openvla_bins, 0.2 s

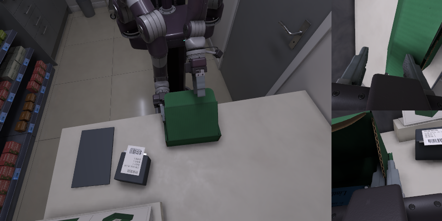R 0 40 725, 11 91 -41, -99 13 2, 6. L 129 -71 625, 13 96 25, -1 -25 97, 64. Base. Camera 1605, -9 -49 -87

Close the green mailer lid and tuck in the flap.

128 128 128 128 128 128 0 130 139 143 135 128 127 182 128 128 128
